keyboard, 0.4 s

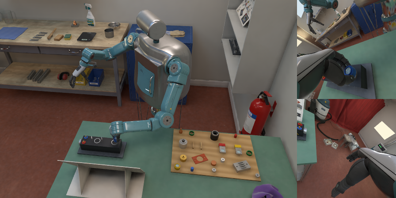R -504 1034 1439, 0 100 0, -83 0 -56, 96, tips 15 -12 123, 21 106 124, 4 106 125. L -218 1165 1030, 0 100 0, 48 0 -88, 28, tips 15 -25 124, 24 -68 125, 6 -68 125. Base. Camera 1283, -1 64 77, 100 1 0

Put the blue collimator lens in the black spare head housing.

L> a12 r1 x15
